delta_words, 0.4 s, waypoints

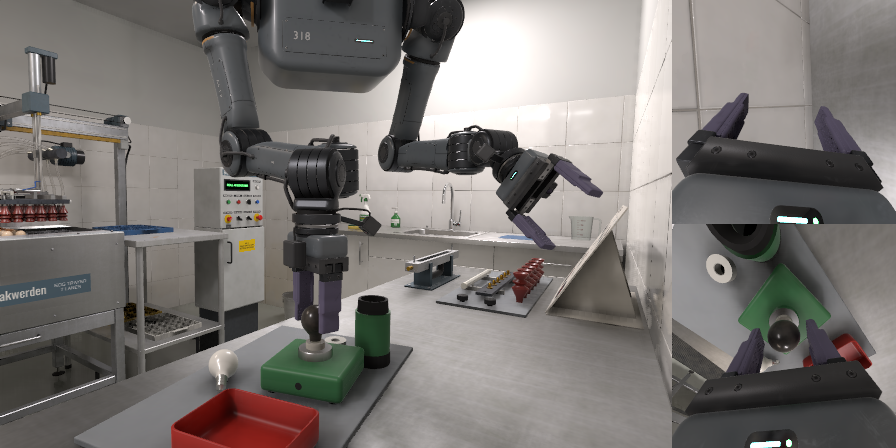R -27 177 579, 0 100 0, 55 0 -83, 60. L 351 28 617, 26 58 -77, -35 80 48, 94. Base. Camera 282, 0 7 100, 100 -1 0

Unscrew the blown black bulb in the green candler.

R down 9 cw 9 close 12 L down 1 B500500500
